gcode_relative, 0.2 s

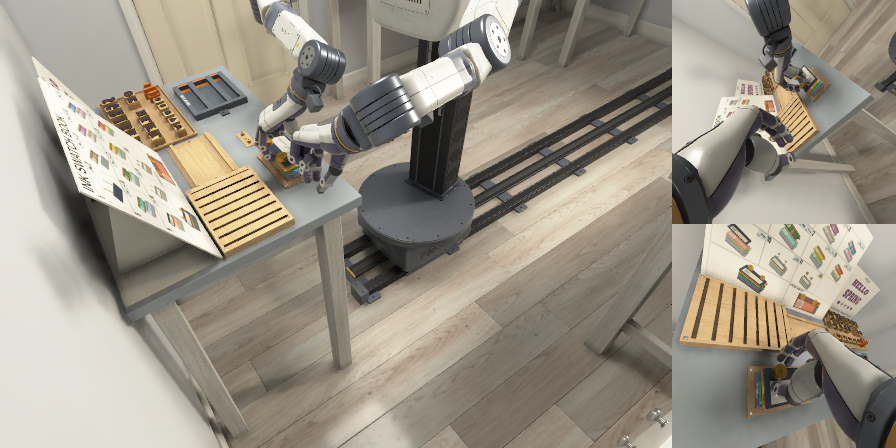R 616 54 869, 0 0 -100, 74 -68 0, 33, tips 15 23 125, 24 71 126, 6 71 125, -10 40 61, -22 39 55. L 710 276 978, 27 -17 -95, 23 97 -11, 13, tips 15 -33 125, 24 -60 125, 7 -61 126, -10 -40 66, -21 -39 60. Base. Camera 1077 716 1467, -46 -51 -72, -69 72 -6

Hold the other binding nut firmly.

T1 G91 G1 X-0.1 Y0.1 Z2.0 A0.0 B0.0 C0.0 S32.3
T1 M100 (ring) 0.1 -0.2 1.0
T1 M100 (little) -0.2 1.0 3.1
T2 G91 G1 X0.0 Y0.0 Z0.0 A0.0 B0.0 C0.0 S13.6
